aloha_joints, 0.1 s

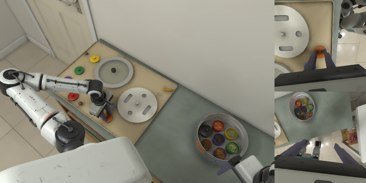R joints 119 31 -79 89 -64 115 -114, 416 -144 1155, 0 0 -100, 0 -100 0, 128. L joints 71 117 -92 141 81 -69 -32, 205 416 826, 3 -3 -100, -83 -55 0, 30. Torso joints 320. Base. Camera 155 -80 1808, 22 48 -85, 89 -46 -3
[1.240, 2.041, -1.608, 2.457, 1.422, -1.209, -0.551, 0.24, 2.068, 0.538, -1.376, 1.547, -1.114, 2.004, -1.986, 1.00, 0.320, 0.000, 0.000, 0.000]

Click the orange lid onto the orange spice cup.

[1.240, 2.041, -1.608, 2.457, 1.422, -1.209, -0.551, 0.00, 2.068, 0.538, -1.376, 1.547, -1.114, 2.004, -1.986, 1.00, 0.320, 0.000, 0.000, 0.000]
